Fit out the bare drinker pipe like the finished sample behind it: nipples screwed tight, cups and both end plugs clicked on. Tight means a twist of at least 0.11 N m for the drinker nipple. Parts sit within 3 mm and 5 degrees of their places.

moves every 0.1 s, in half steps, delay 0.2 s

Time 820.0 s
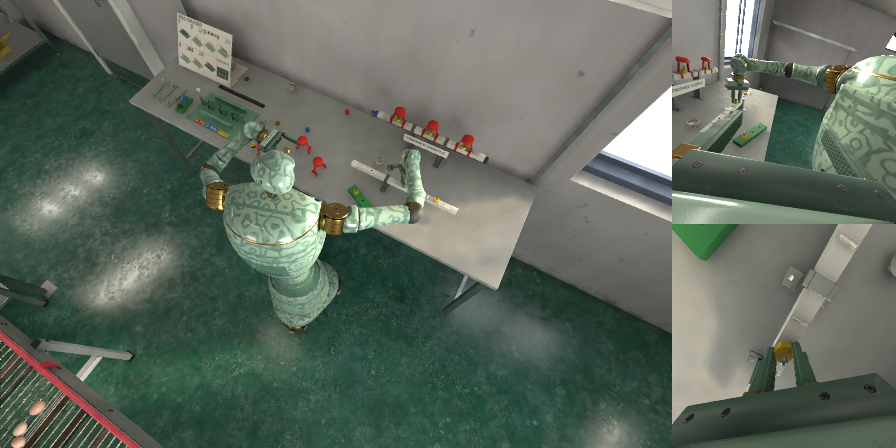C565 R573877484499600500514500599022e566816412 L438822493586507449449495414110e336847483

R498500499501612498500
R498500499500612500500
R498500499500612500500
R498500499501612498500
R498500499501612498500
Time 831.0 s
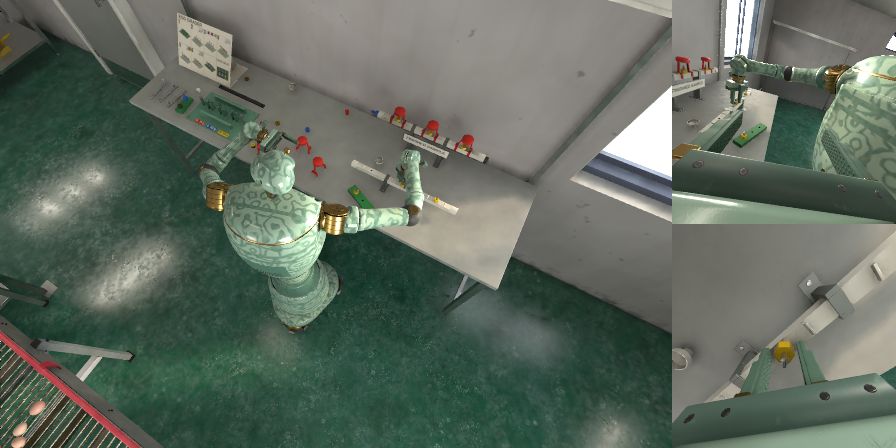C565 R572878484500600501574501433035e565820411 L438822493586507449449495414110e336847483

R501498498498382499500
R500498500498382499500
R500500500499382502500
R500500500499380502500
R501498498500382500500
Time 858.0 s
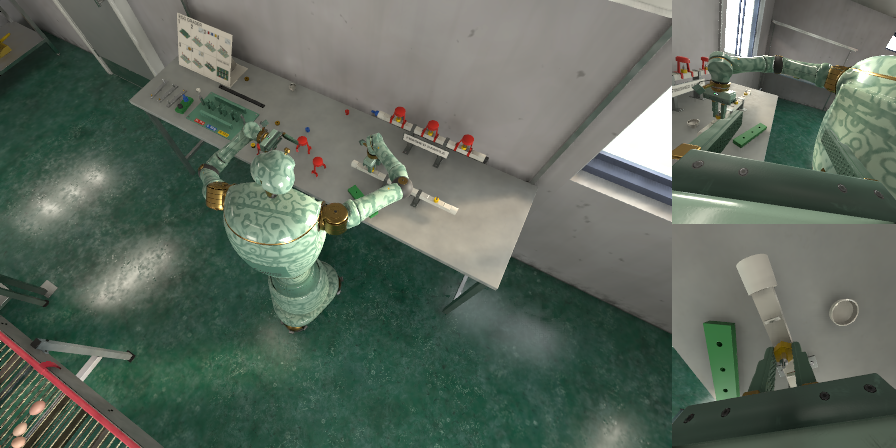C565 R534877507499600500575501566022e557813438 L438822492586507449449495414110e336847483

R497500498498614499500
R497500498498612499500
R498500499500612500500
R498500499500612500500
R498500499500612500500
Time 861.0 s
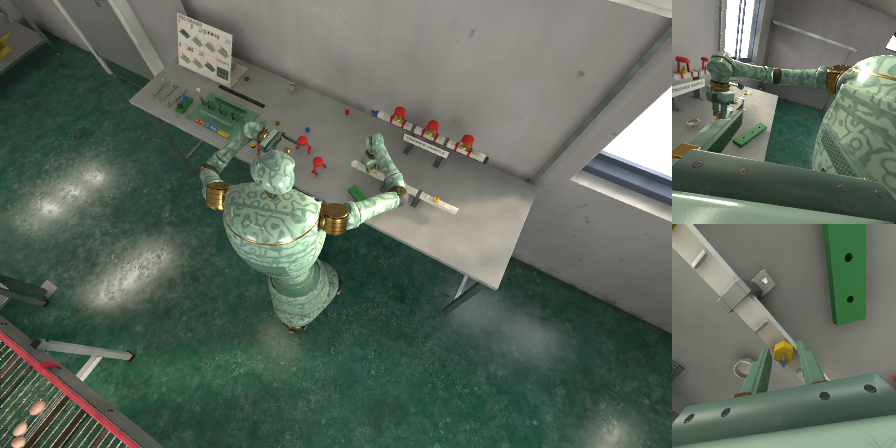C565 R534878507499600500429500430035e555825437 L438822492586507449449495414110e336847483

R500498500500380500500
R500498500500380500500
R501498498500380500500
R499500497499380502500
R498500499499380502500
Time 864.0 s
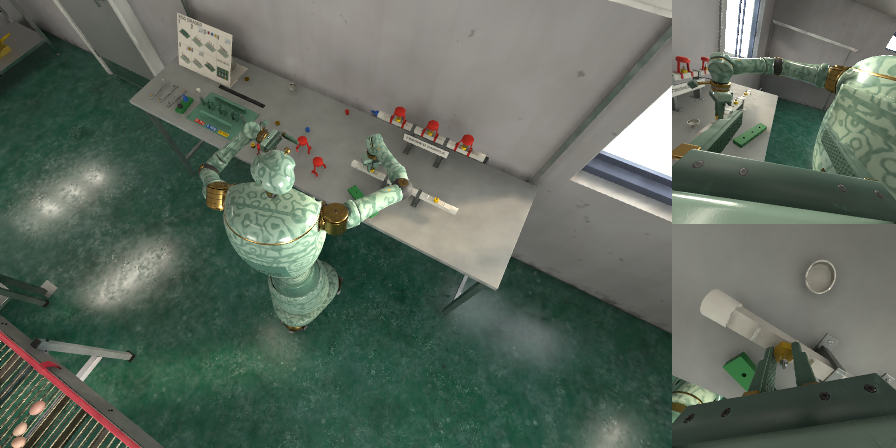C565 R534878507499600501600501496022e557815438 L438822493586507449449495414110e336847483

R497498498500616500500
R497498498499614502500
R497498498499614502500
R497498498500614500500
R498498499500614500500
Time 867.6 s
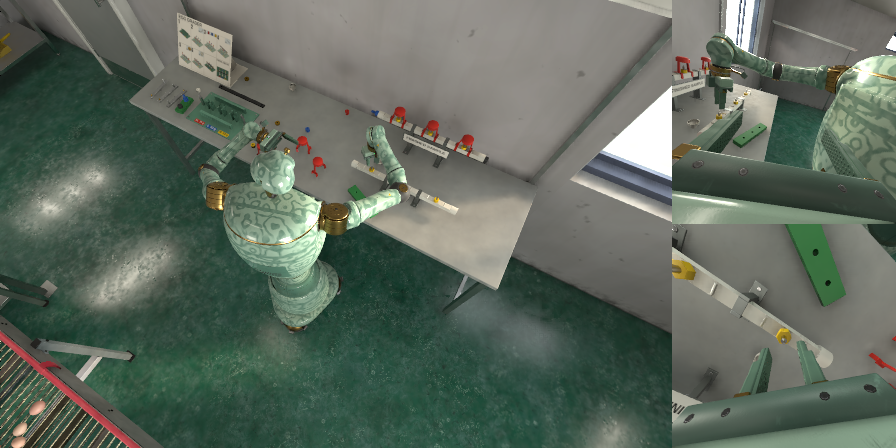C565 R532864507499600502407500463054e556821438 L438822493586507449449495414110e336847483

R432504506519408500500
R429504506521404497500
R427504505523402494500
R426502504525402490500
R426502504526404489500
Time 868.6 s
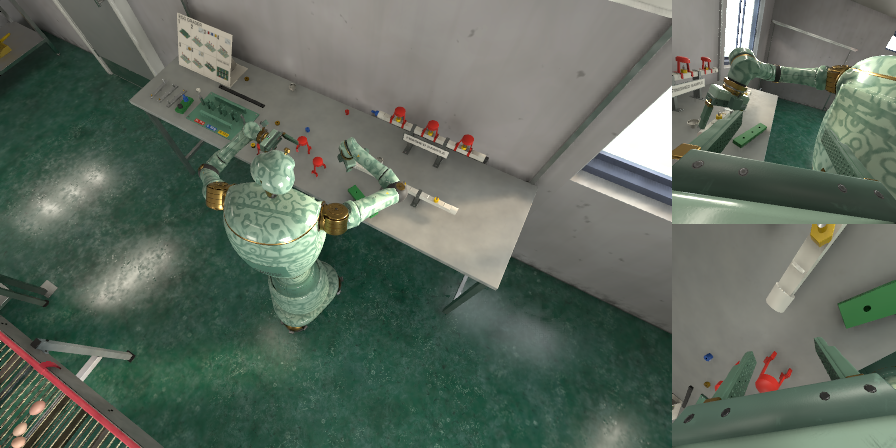C565 R496866510488593534550535420082e553824441 L438822492586507449449495414110e336847483

R427502505535412468500
R427500505535412465500
R428500504534414462500
R436500504534422462500
R441502502530432465500
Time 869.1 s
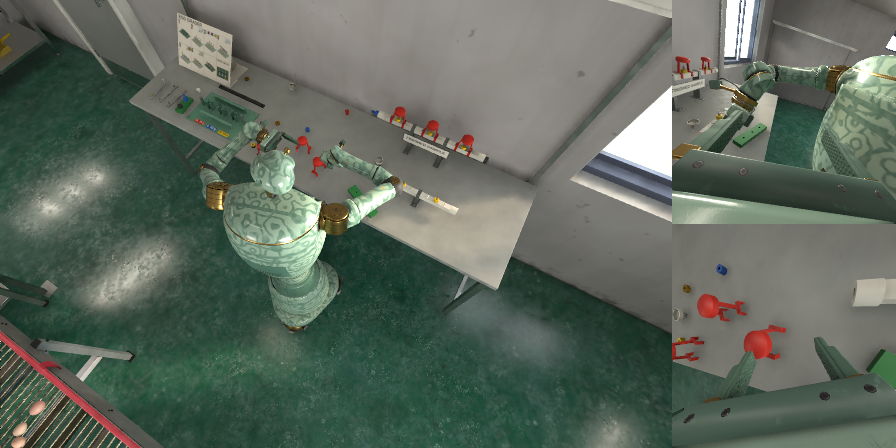C565 R477866512483585549597523494082e549823448 L438822492586507449449495414110e336847483

R458500502521454475500
R476500501513474487500
R490498501507486493500
R496500499
R497500501501498498500
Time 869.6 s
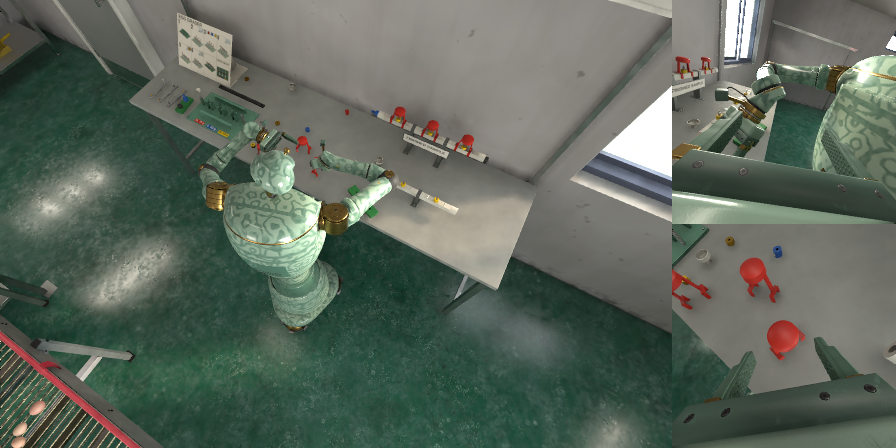C565 R467867513479580556594500534082e545821453 L438822492586507449449495414110e336847483

R498500499
hold
hold
hold
R495516511
R491534525499502502500
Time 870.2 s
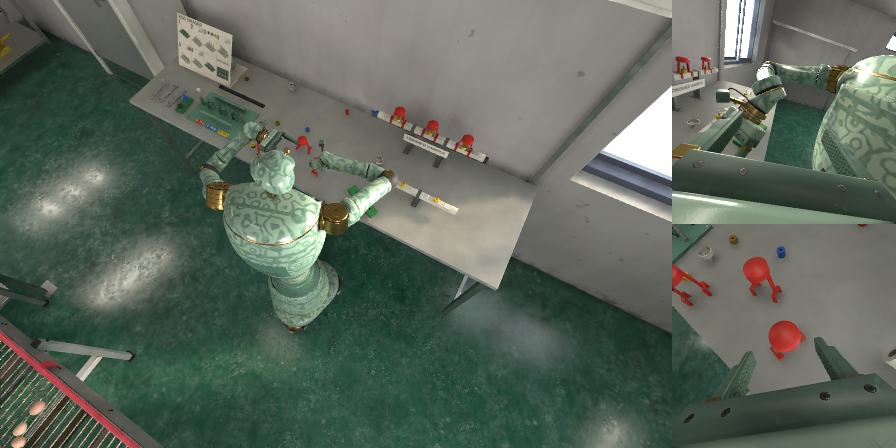C565 R467867513479580556594499535082e545821453 L438822492586507449449495414110e336847483

R489544531
R490542530502502501500
R492532523
R493522515
R496512509
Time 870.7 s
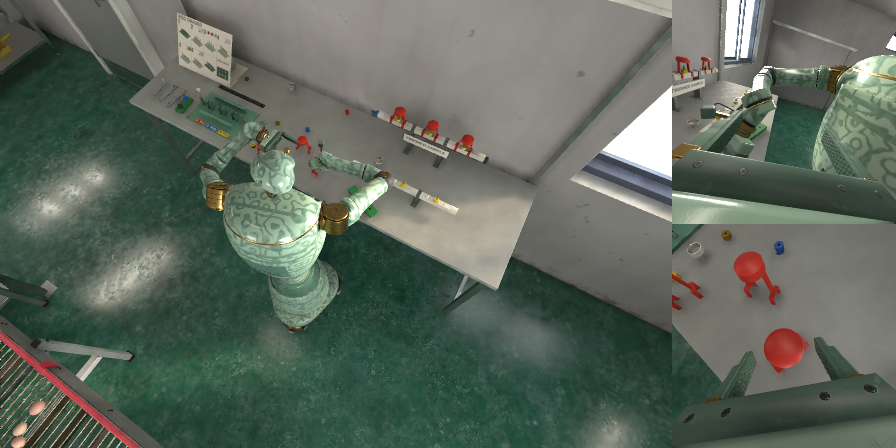C565 R464877520480580557594500534082e540827456 L438822493586507449449495414110e336847483

R498506503500500500468
hold
R500500500
R500500500
hold
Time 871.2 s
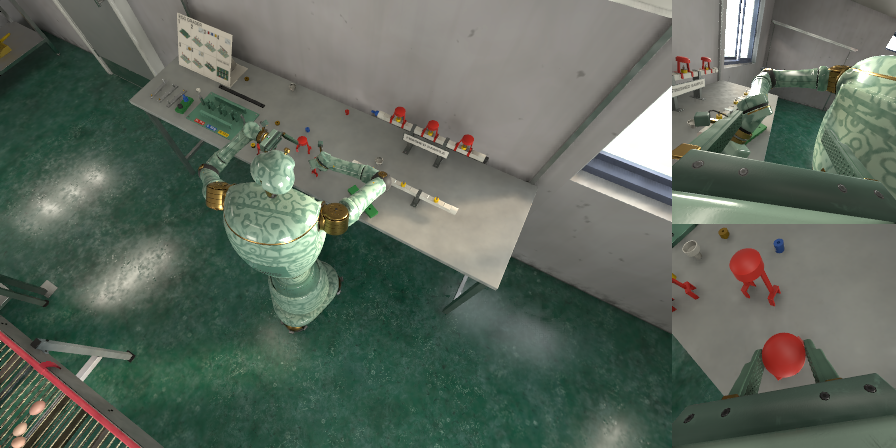C565 R464879522480580557594500534052e539829456 L438822492586507449449495414110e336847483

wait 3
R501478498
R501454498
R504428498
R508410498498502499500
R512394496498504499500e512430508
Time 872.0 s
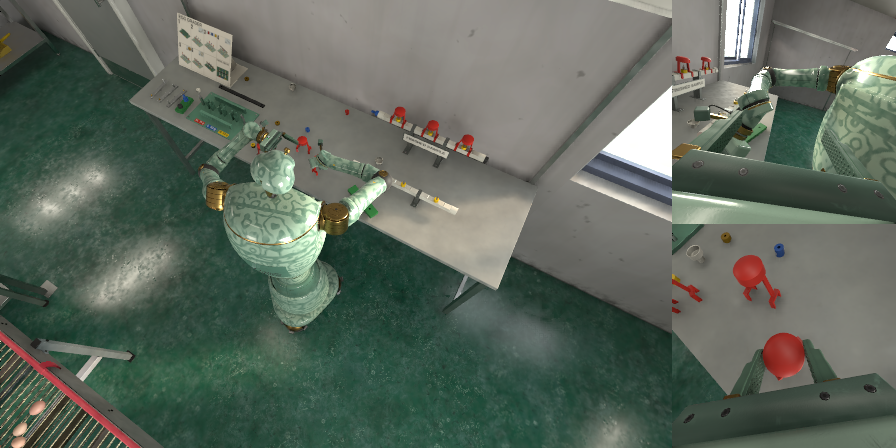C565 R464870521479580557594500534052e540824457 L438822493586507449449495414110e336847483

R515386495497504501500
R516382494497504501500
R519380493497504501500
R520382491497506501500
R525388490497506501500
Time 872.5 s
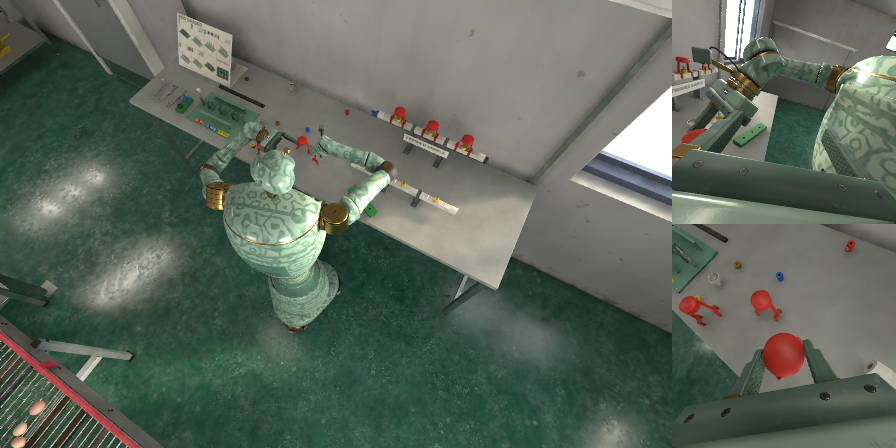C565 R468844520481581556595501531052e543806457 L438822493586507449449495414110e336847483

R543406485496510499500
R564426479493516500500
R587452468490522501500
R606474462488528500500
R617484456488530500500
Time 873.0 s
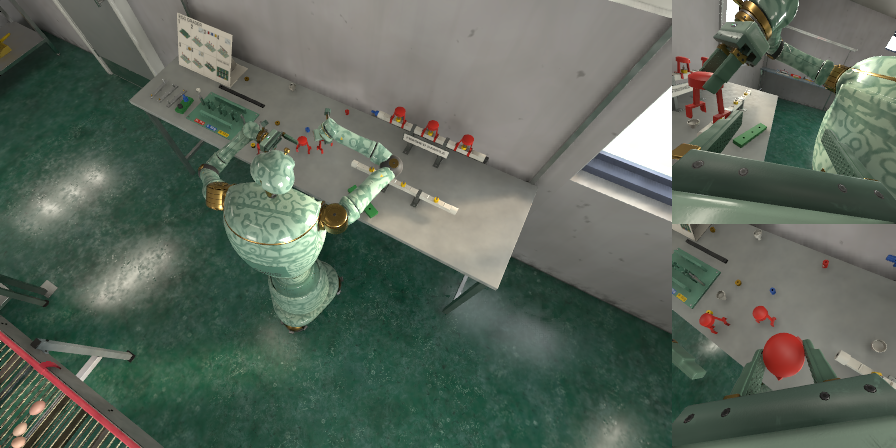C565 R482818514487584553598503519052e549793449 L438822493586507449449495414110e336847483

R619486456488530500500
R621488457491532499500
R621488457491532499500
R622488455489534498500
R621488457491534496500
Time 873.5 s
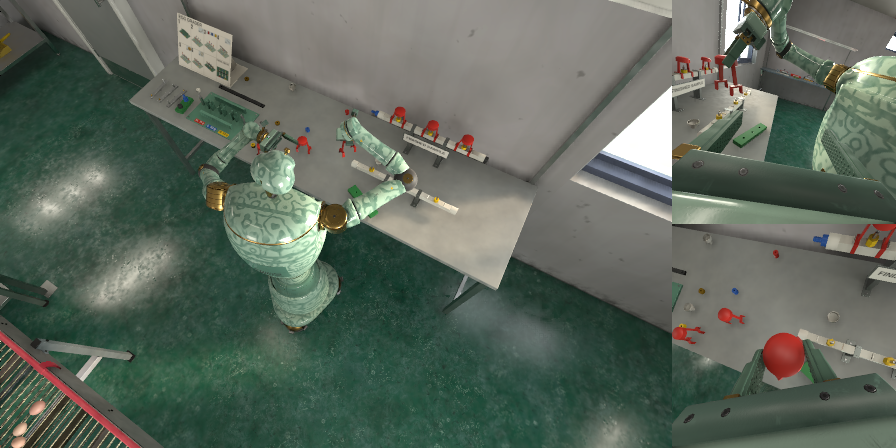C565 R513814503500588547600505491052e561792429 L438822492586507449449495414110e336847483

R621486457493534496500
R621486457493532496500
R622488455493532496500
R622488455493534496500
R622486455496534495500
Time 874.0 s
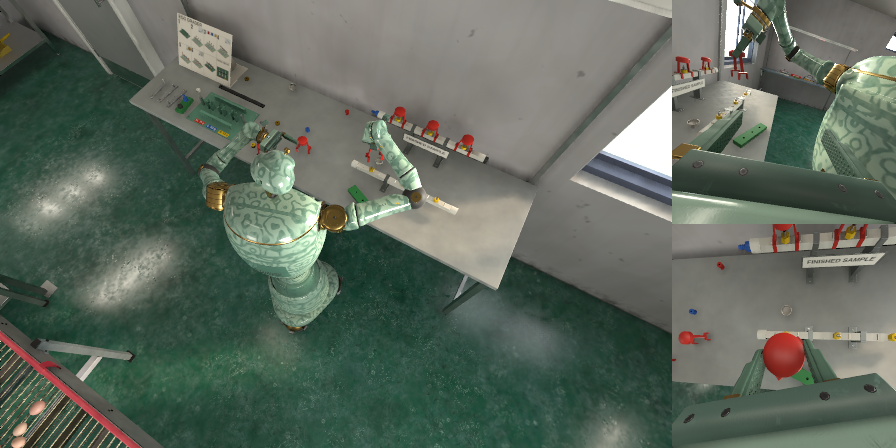C565 R541811492513591540594502466052e566793412 L438822492586507449449495414110e336847483

R622486455497534493500
R622486455497534493500
R622486455497534493500
R621486457498534492500
R621486457498532492500
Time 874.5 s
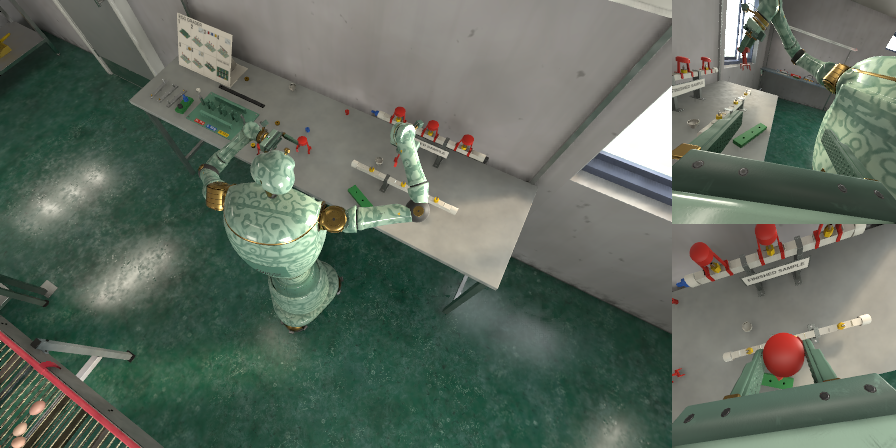C565 R575807479527591531578498437052e567795401 L438822492586507449449495414110e336847483

R619490456498532492500
R611500458499530490500
R591526466499526490500
R570556474500520493500
R547588483501512496500
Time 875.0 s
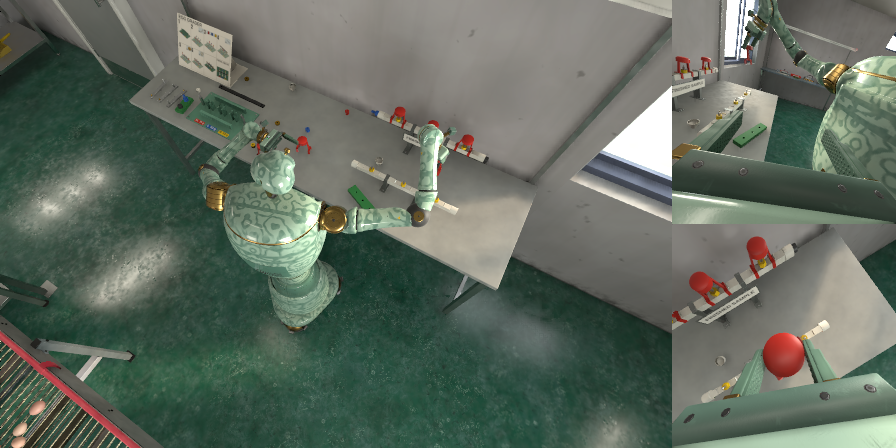C565 R602806470538590523560495420052e567797398 L438822492586507449449495414110e336847483

R532610487501508496500
R521618490501506496500
R517620492
R516614494501504498500
R514602493501504498500
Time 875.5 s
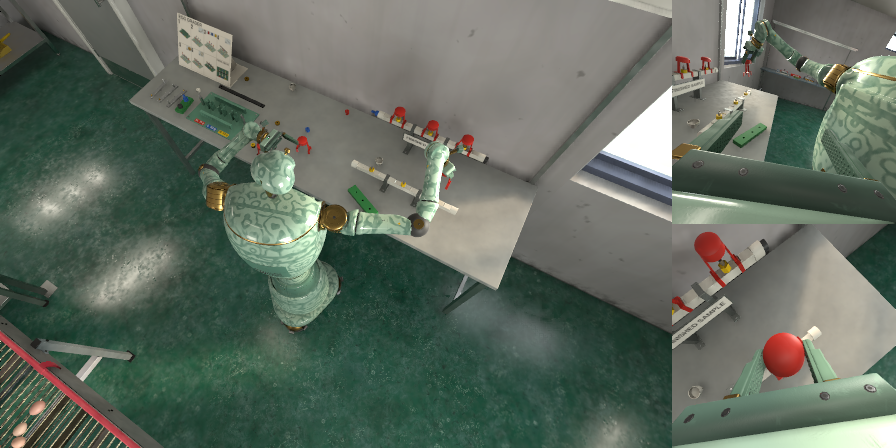C565 R612831466543588519552493415052e567804389 L438822492586507449449495414110e336847483

R510574495
R505544496
R501520498500502500500
R501508498
R500502500
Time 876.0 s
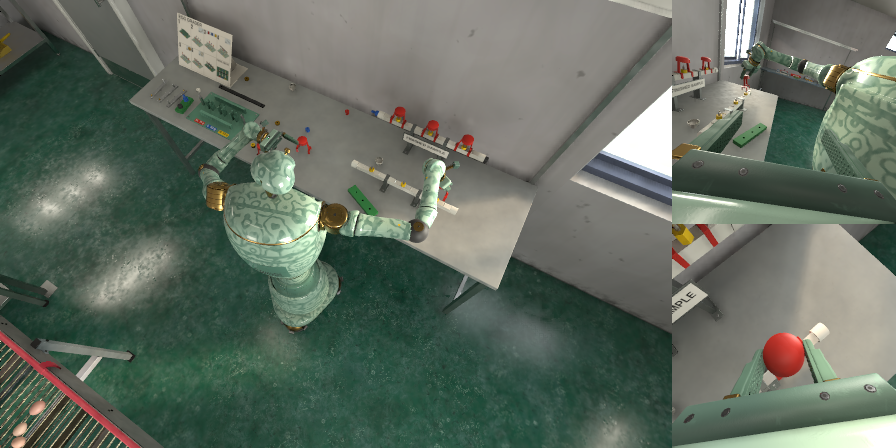C565 R615851465544588518550493413052e566806387 L438822492586507449449495414110e336847483

hold
hold
hold
R498518499
R498536499500498500500
R499536497
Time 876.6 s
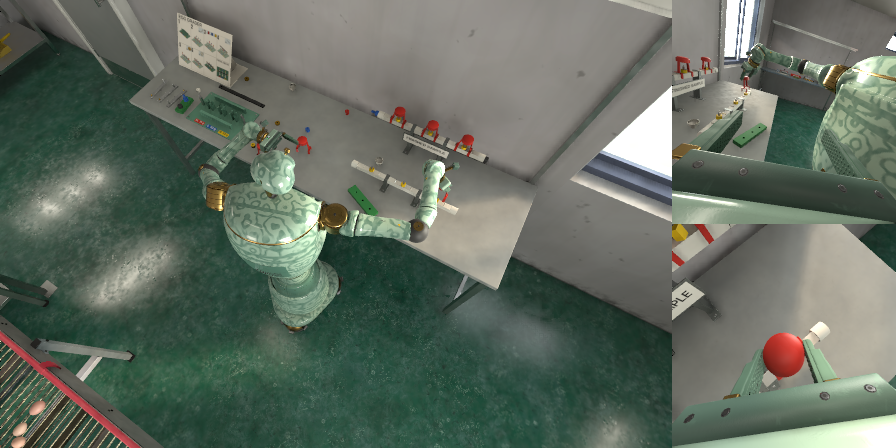C565 R615853465544588517549493413052e566806387 L438822492586507449449495414110e336847483

R499524497
R499518497
R497514498
R498508496501500498500
R495502492502500497500
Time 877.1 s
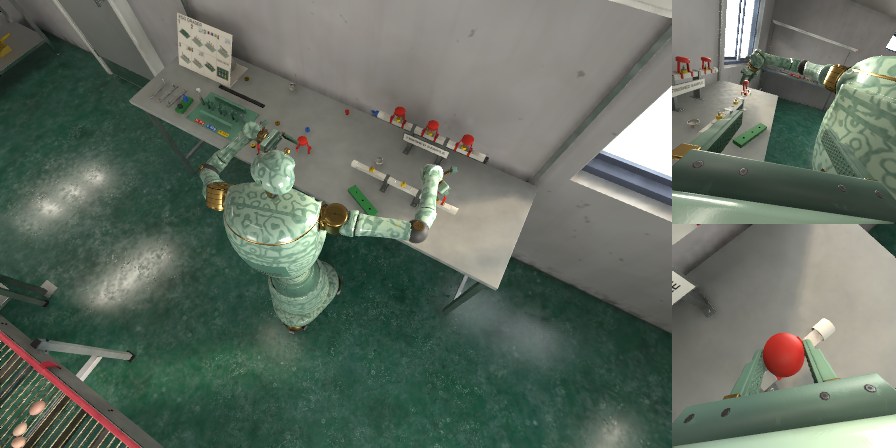C565 R615860465544588518550492413052e566807387 L438822492586507449449495414110e336847483

R493502488509500494500
R493504486517500492500
R494506487521500490500
R495506490518500490500
R496504495
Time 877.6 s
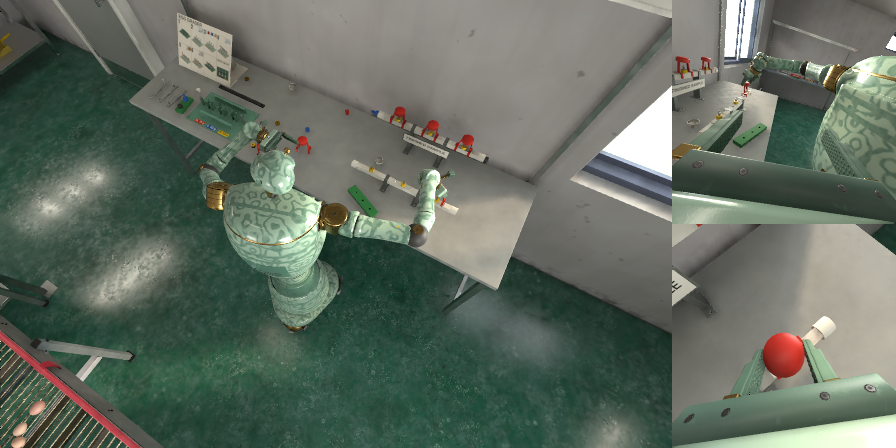C565 R614861462549584525549497413052e565807379 L438822492586507449449495414110e336847483

R497500498504500498500
hold
hold
R502508501500500500491
R503518502
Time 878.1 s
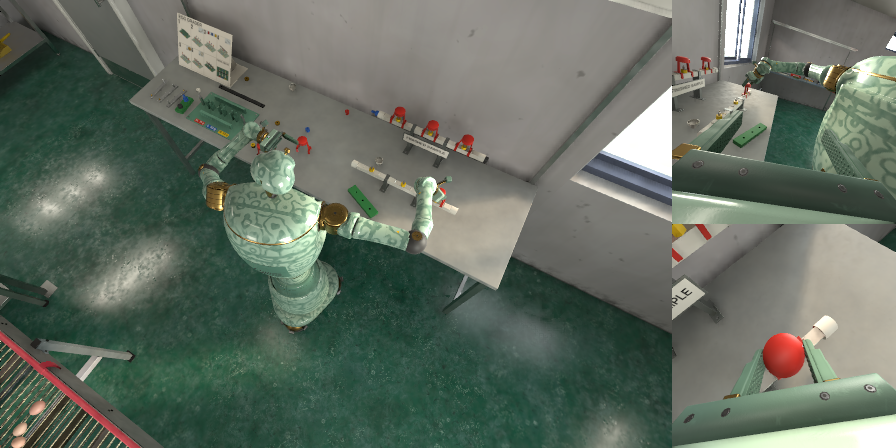C565 R613862461552580530549501413051e564807376 L438822492586507449449495414110e336847483

R503522502
R502522501
R502526501
R503532502
hold
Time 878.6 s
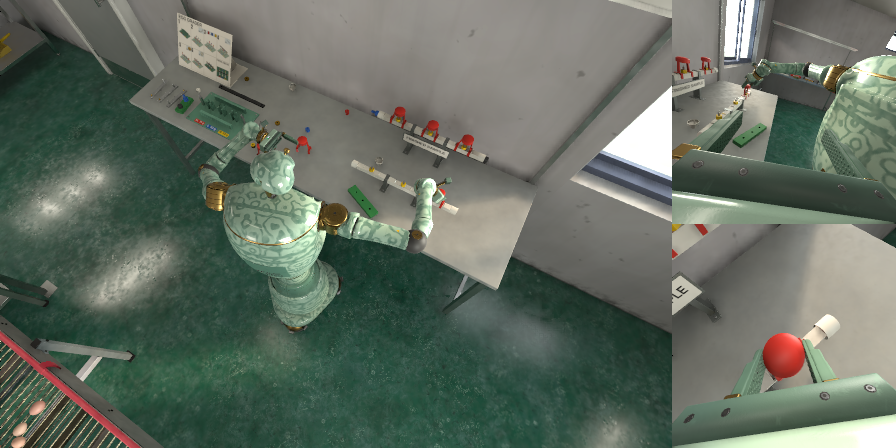C565 R613865462553579531549501413052e564807377 L437822492586507449449495414110e336847483

hold
R506530502497500505500
hold
hold
R502520501
R500510500
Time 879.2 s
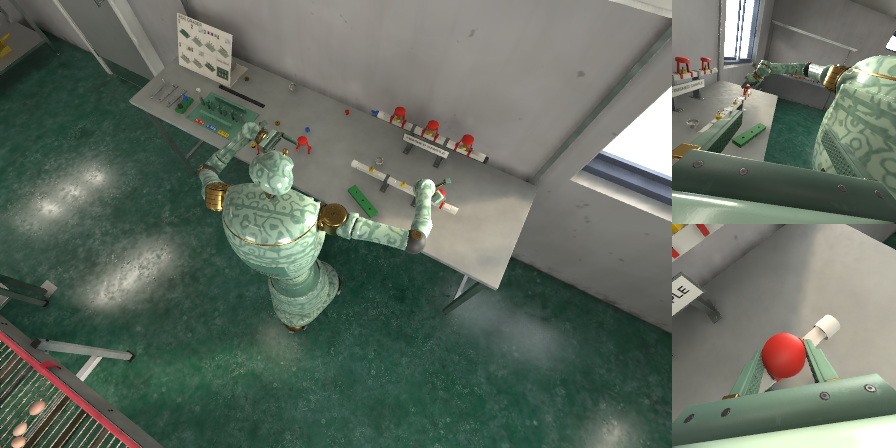C565 R613865461554578531549501413053e564807377 L437822492586506449449495414110e336847483

R498500499
R496494499
R496492499
hold
hold
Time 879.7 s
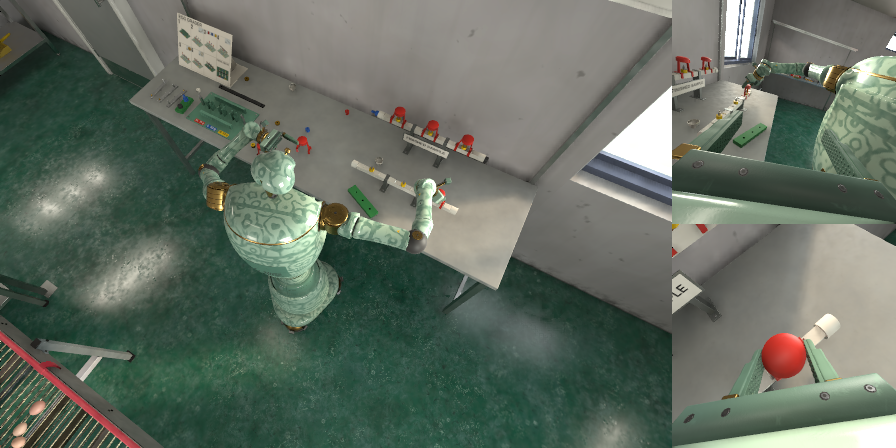C565 R613865461552580531549501413054e564807376 L438822493586507449449495414110e336847483

R496492499498500499518
hold
hold
hold
R499498497
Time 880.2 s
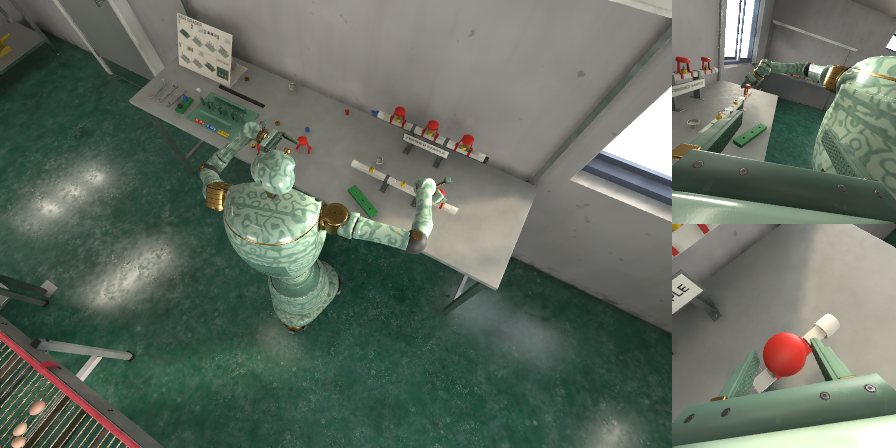C565 R613864461552580530549501413072e564807376 L438822492586507449449495414110e336847483

R490482493
R477464488
R470454483e491502473
R470454480e490506472
R475464486
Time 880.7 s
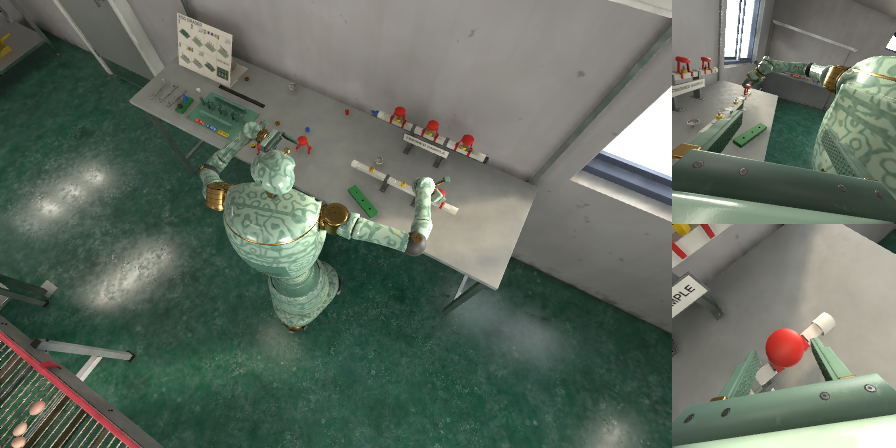C565 R609858459552580530549500413072e562807373 L438822492586507449449495414110e336847483

R484476492
R493490496
hold
hold
hold
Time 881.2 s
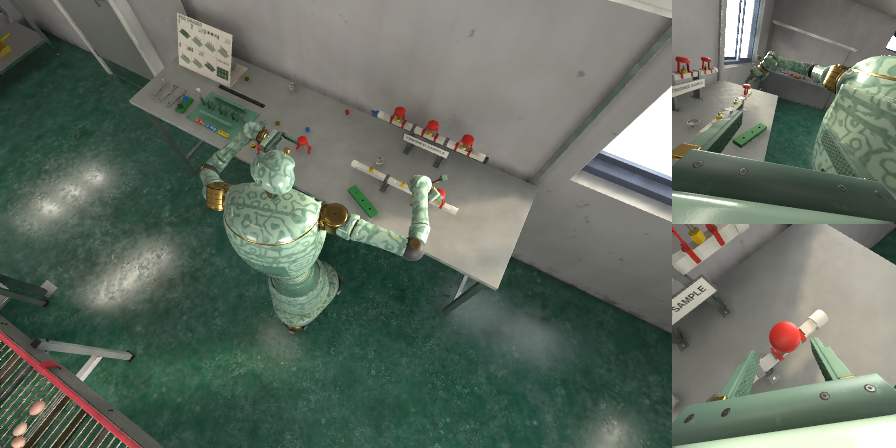C565 R605853457552580530549500413072e561807370 L438822492586507449449495414110e336847483

hold
R466492509499488502500 L483516515497490515472
R431484517498474503500 L467534533496478531500
R403478525497462505500 L452548545494466542500
R389474528497456505500 L444556550494460546500
R382474531497452505500e499504497 L441558555493458548500
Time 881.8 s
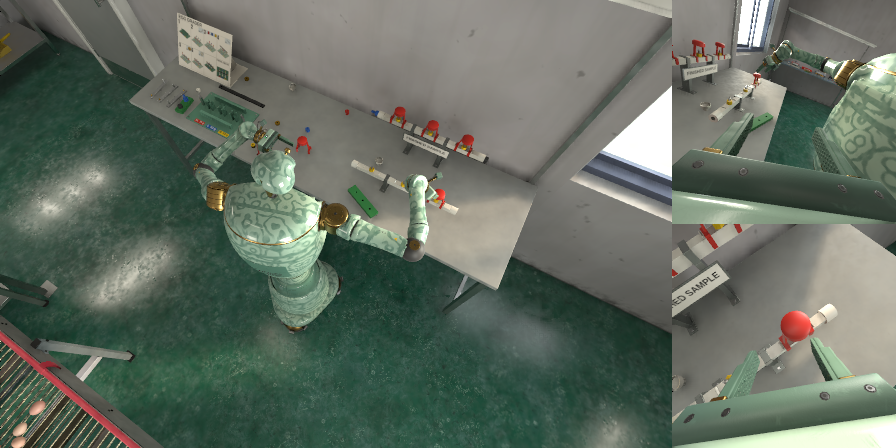C565 R593850460545581537563500422072e561807368 L432828498590522461464484408082e327842481

R382476531498452503500e501506506 L440558556492454545500
R384474532501452503500e504504512 L439558558493452543500
R382474531501452503500 L437558557494450542500
R379472531503450502500 L434556557497446538500
R381474530504452501500 L435554556496444536500
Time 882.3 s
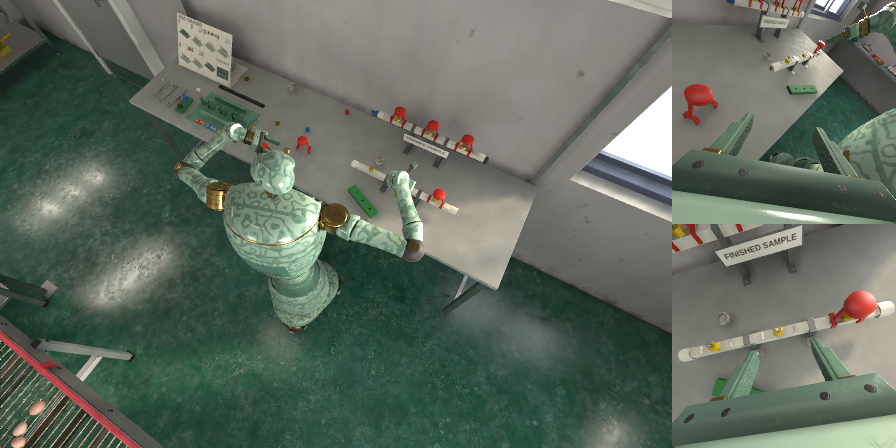C565 R563843469525582551590501456072e561807370 L416844513582557496514473405082e314830474

R388474530507454500500 L432554556498442532500
R402476527508460498500 L432552556501442532500
R427482517506470499500 L432552556503440528500
R453488510504480501500 L434550555505440525500
R477494506 L437548550507444522500
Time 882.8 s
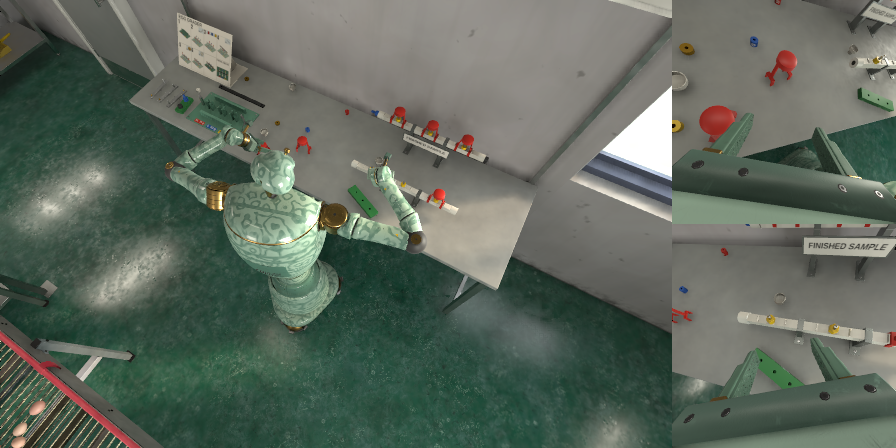C565 R535837475505579561600500492072e564806378 L397860530551578536570486430082e309825470

L441542543509450520500
L458530532507462514500
L475518520505476508500
L487510508502488504500
L493504503501494503500
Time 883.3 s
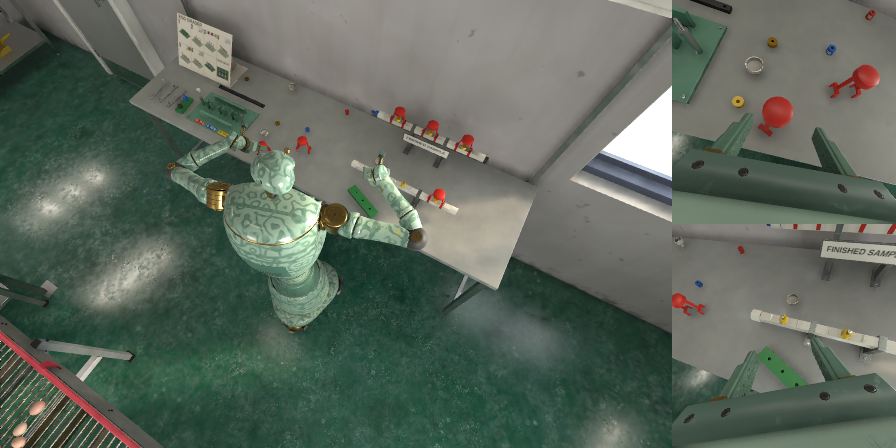C565 R533837476503579562600501495072e564805379 L386868539527580553590499457082e310827471

hold
hold
hold
L505518510
L509536523499502502500
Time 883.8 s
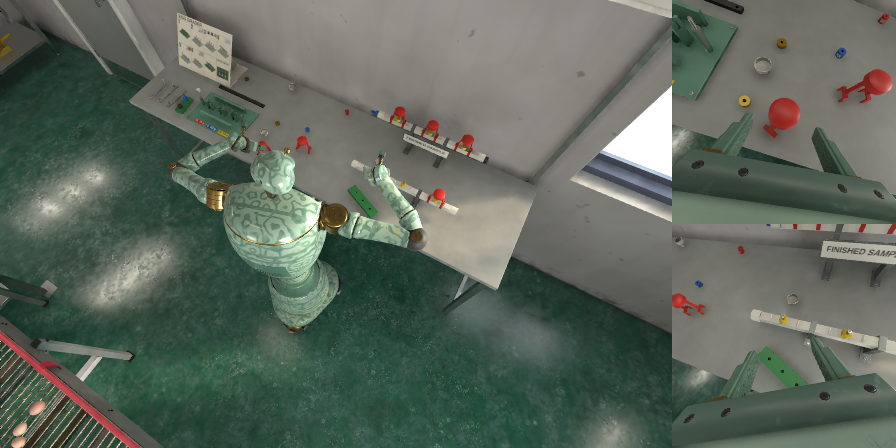C565 R533837476503579562600501495072e564805379 L385869539524580554591500459082e310827471

L512546529
L510542528
L509532523
L506524516
L503514509
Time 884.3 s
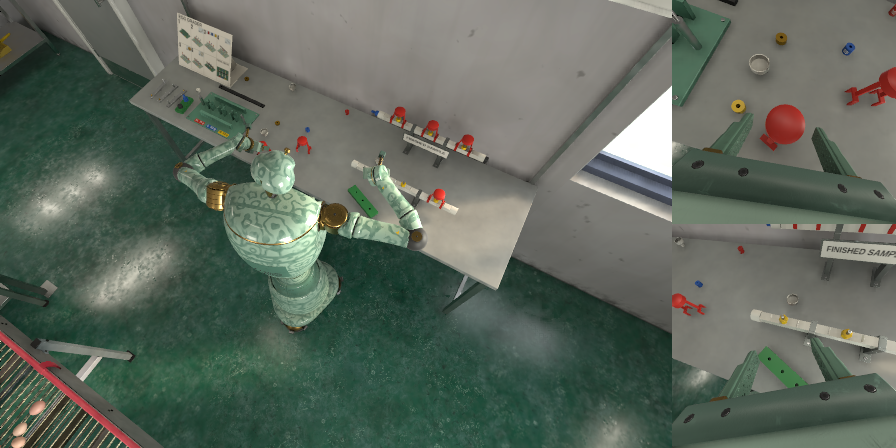C565 R533837476503579562600501495072e564806379 L388879546524581554591500459082e315833474

L501504503500500500468
L500500500
L500500500
L502502501
hold
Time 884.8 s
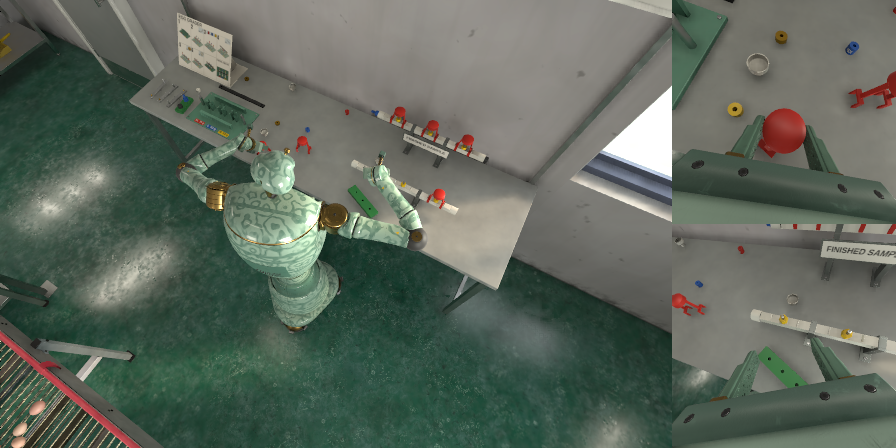C565 R533837476503579562600501495072e564805379 L388880547524581554591500459052e316835475

hold
hold
L502480501
L508458503
L527436510498504499500
L547430516495506497500
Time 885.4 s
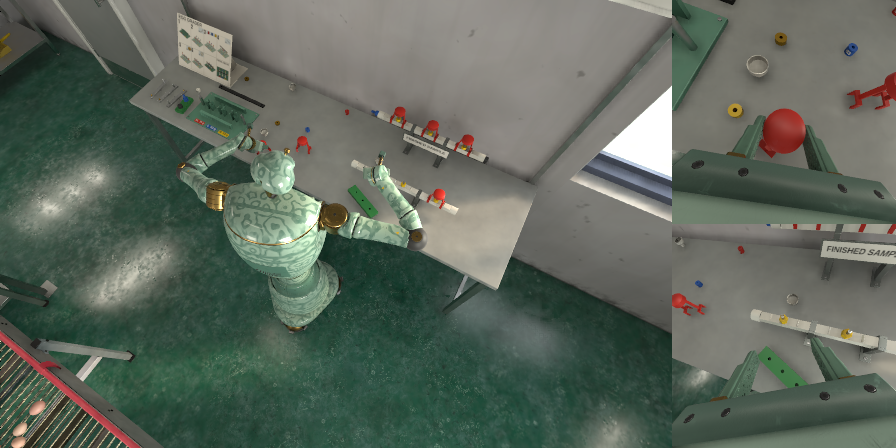C565 R533837476503579562600501495072e564806379 L389876548524581554591500459051e317833476

L568426527493508496500
L584428536493510496500
L595428538493512496500
L596426539493512496500
L596424539493510496500
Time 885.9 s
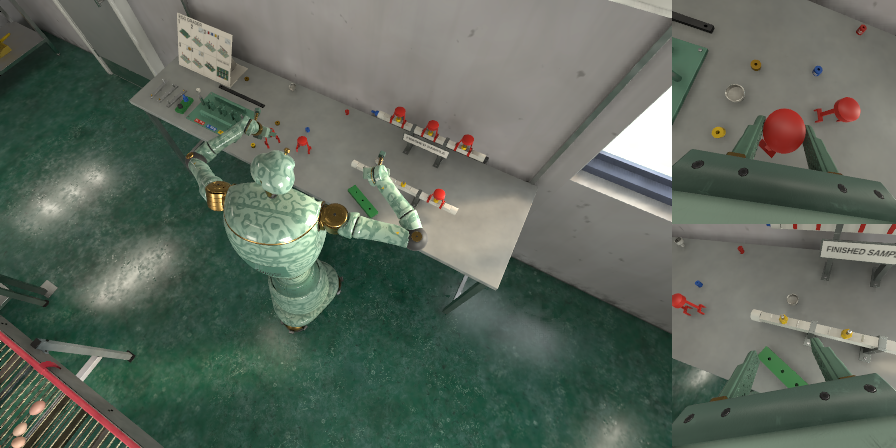C565 R533837476503579562600501495072e564805379 L408858555531583547587495452051e331829491

L596426539493510496500
L591430535493510496500
L580438531494510494500
L557454523496508495500
L535470516
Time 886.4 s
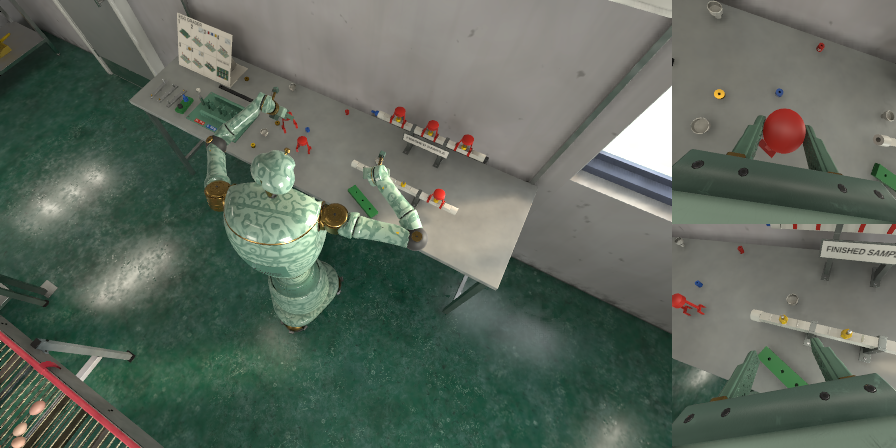C565 R534837476503579562600501495072e565805379 L434838565539585537581487443051e356817503

L516486508
hold
hold
L498498499
hold
hold
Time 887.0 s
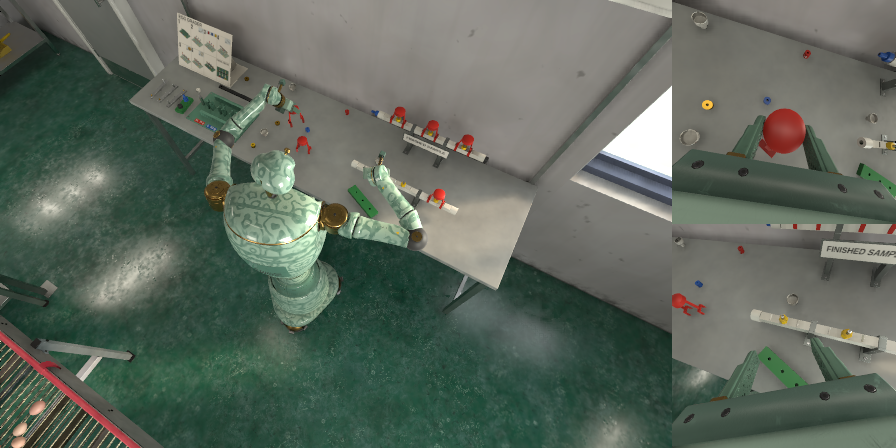C565 R533837476503579562600501495072e564805379 L437836567539585536581487443051e362814505

hold
L498498499
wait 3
B500500498
B500500491
B500500481
B500500470
B501499460
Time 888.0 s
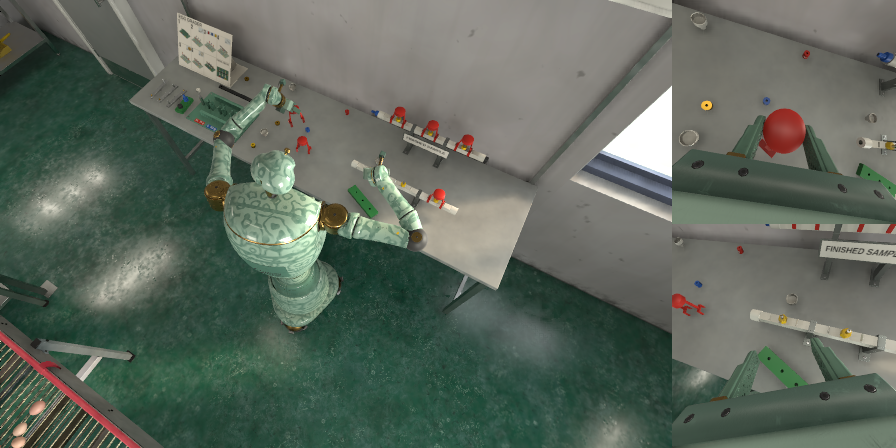C565 R535837474504579562600501493072e564805375 L440836567540584536580487441051e364814506

B501499451
B501499444
B501499436
B501499430
B500499425
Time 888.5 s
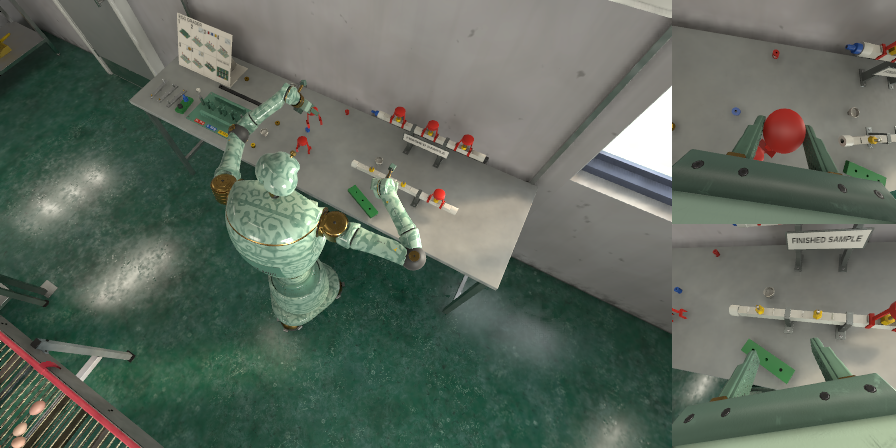C565 R548837452516579560596501474072e558805350 L473836561546584527567487427051e386814516

B500499420
B501499419
B501499418
B501499418
B501499420
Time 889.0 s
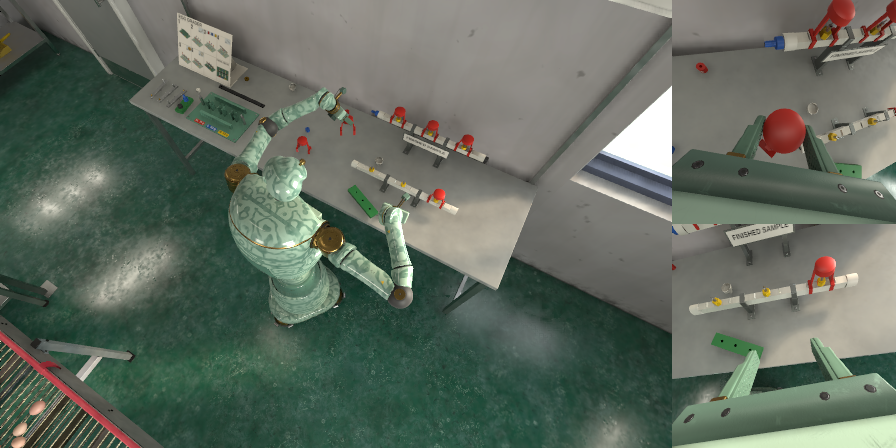C565 R558837419531579554586501449072e539805315 L514836544551585514546487412051e422814523

B501499423
B501499427
B501499432
B501499439
B501499447
